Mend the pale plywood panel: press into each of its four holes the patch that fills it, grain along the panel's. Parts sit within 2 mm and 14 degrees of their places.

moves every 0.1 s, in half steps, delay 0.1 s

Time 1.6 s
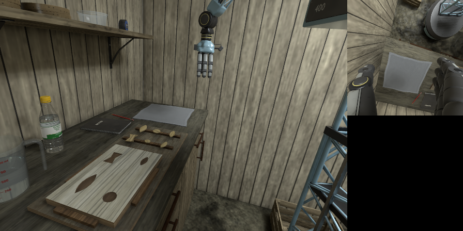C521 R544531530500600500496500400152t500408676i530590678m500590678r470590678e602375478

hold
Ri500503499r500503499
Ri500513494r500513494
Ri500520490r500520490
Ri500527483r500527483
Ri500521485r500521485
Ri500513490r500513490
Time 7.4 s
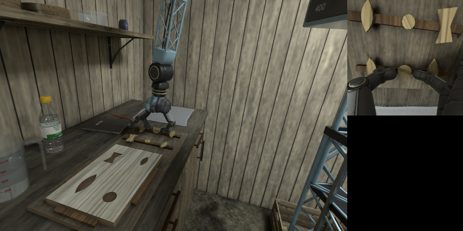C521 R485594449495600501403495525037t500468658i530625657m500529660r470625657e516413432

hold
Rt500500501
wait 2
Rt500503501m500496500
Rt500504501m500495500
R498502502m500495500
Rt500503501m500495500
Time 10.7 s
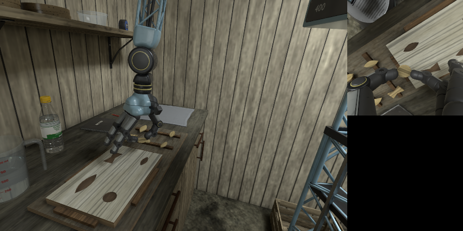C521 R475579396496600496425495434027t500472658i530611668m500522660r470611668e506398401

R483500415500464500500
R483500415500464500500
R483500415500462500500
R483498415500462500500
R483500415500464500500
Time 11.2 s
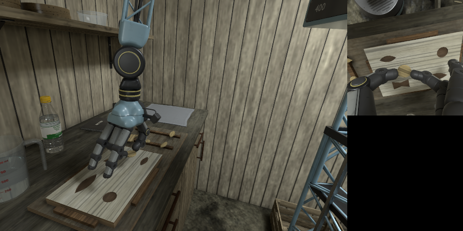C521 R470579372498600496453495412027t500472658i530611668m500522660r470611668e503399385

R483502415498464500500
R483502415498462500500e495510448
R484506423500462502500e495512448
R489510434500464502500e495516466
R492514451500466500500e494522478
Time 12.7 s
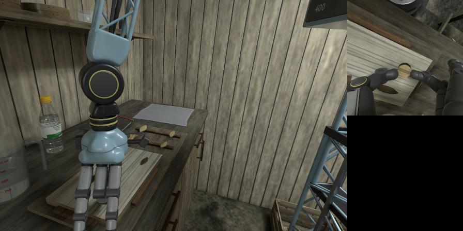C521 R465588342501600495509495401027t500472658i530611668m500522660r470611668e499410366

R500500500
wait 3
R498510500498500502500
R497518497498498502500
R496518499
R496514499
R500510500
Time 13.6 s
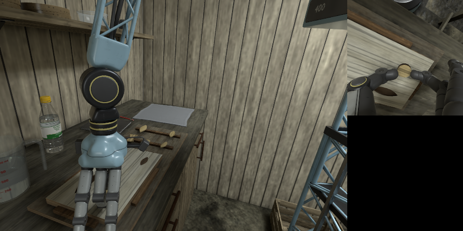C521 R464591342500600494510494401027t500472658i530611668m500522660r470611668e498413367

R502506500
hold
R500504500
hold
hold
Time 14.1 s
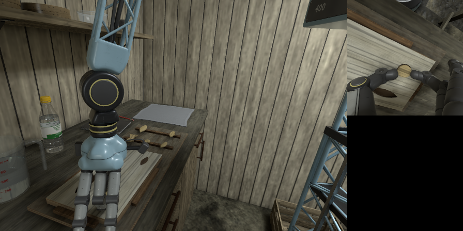C521 R464592342500600494510494401027t500472657i530611668m500522660r470611668e498414366

R502504500
hold
hold
Rt500501500m500498500
Rt500501500m500499500
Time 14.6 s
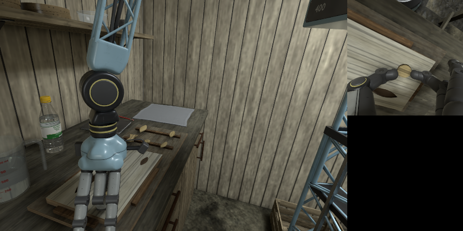C521 R464592342500600494510494401027t500472657i530611668m500522660r470611668e498414366

Rt500499500m500501500
hold
Rt500498500m500502500
Rt500497500m500502500
Rt500496501m500503500
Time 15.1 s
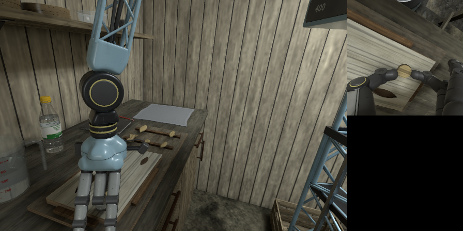C521 R464592342500600494510494401029t500471657i530611668m500524660r470611668e498414366

Rt500496501m500502500
Rt500496502
Rt500496502
R501496504t500496502
R500490508t500496502
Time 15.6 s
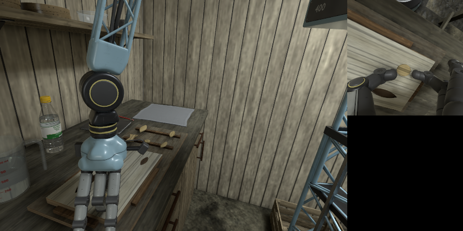C521 R464592342500600494510494401033t500469657i530611668m500526660r470611668e498414366

R501486515t500498501i500501499r500501499
R501488525t500502500i500507495m500501500r500507495
R500498527t500504500i500510493r500510493
R500508518i500510492r500510492
R500512508i500506495r500506495
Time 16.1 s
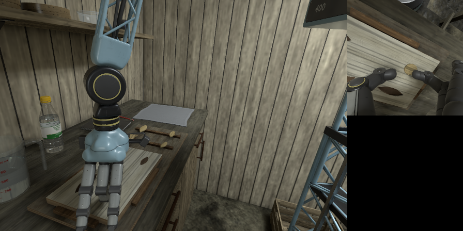C521 R464590347500600494510494401034t500469658i530620661m500527661r470620661e499412370

R500514502i500503497r500503497
R500512502i500505496r500505496
hold
Rt500500501i500503497r500503497
Rm500501500
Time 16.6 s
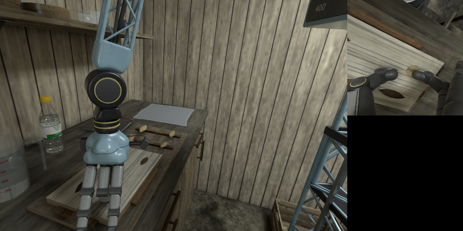C521 R464592348500600495510495401032t500471657i530624658m500527660r470624658e498414371

hold
R500504498t500502501m500496500
R500498498t500504501
R502488498t500499501m500499500
R502476500t500504499i500497502m500494497r500497502
R503466507500504500500t500508497i500493506m500487494r500493506
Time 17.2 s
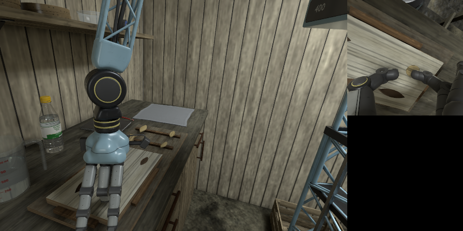C521 R464591348500600494510494401027t500473658i530624657m500524660r470624657e498413371

R507460514500510500500t500500501i500501499m500500501r500501499
R511458523500520500500t500499501m500502502
R514462532500530500500t500498501m500506503
R518472539498536500500
R521480543498536498500
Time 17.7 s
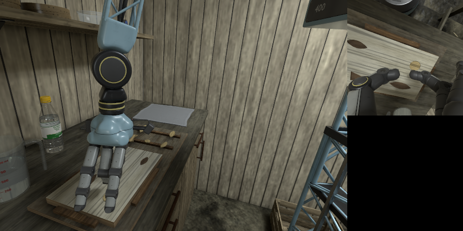C521 R466581352499600494496494400022t500475658i530624657m500521659r470624657e501402373

R521488547500536498500
R521494547500536500500
R523498548500536500500
R522498550500536498500
R523500548500536498500
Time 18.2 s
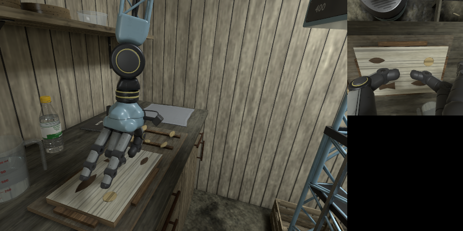C521 R472578365497600494462494408023t500475657i530624657m500522660r470624657e503397379

R523500548500536500500
R525500548502534500500
R523500548502534500500
R523500546500536500500
R521500547500536500500
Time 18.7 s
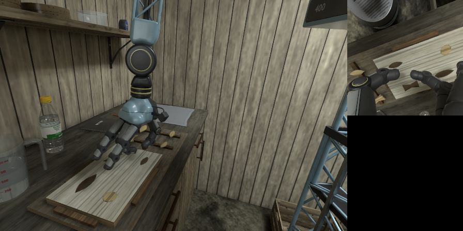C521 R478578378496600496433494426023t500475657i530624657m500522660r470624657e504395385

R522500550500536500500
R523500548500536500500
R521500547500536500500
R521500547500536498500
R523500548500536498500
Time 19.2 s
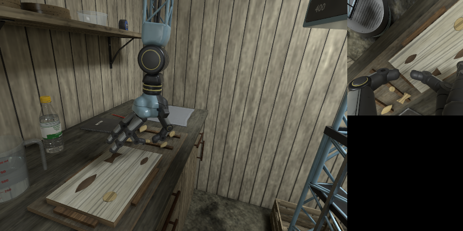C521 R484578392495600497412494454023t500475657i530624657m500522660r470624657e506394394

R523500548500536500500
R523500548500534500500
R522502550500534500500
R521506547500536500500
R523510546500536500500
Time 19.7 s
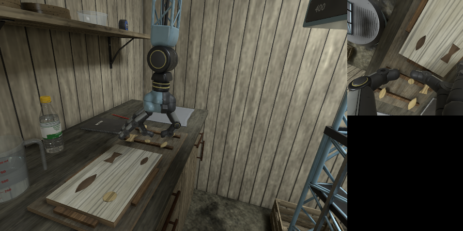C521 R490578405495600499401495486023t500475657i530624657m500522660r470624657e508394404

R521514543500536500500
R517518536500536500500
R513522527500536500500
R507524516500536500500
R502520509500532500500
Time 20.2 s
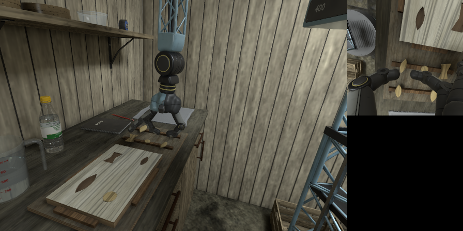C521 R495582416495600501402495521023t500475657i530624657m500522660r470624657e510398413

R502514502500528500500
R502510500500520500500
R500506500502514500500
R500504500502508500500
hold
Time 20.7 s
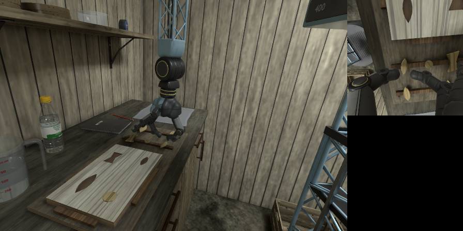C521 R495586417495600502410495543023t500475657i530624657m500522660r470624657e509402414

hold
hold
R500516500500502500500
R500532500
R500534502500502498500
